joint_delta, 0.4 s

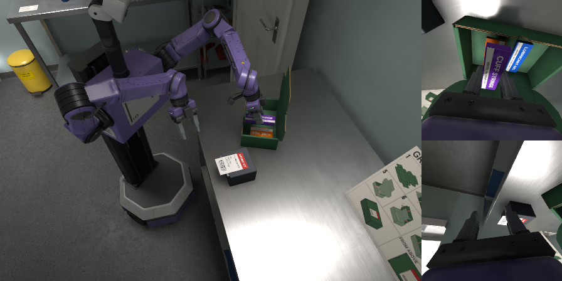R joints 153 14 63 115 -33 -89 125, 402 -33 1052, 38 -20 -90, 31 95 -8, 57. L joints 135 34 50 93 -49 -84 94, 591 212 1015, 32 13 -94, -39 92 0, 39. Torso joints 678. Base. Camera 852 -555 1891, -34 50 -80, 85 53 -2

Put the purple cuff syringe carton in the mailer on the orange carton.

R500501500501500500500500 L445498485501433562504498
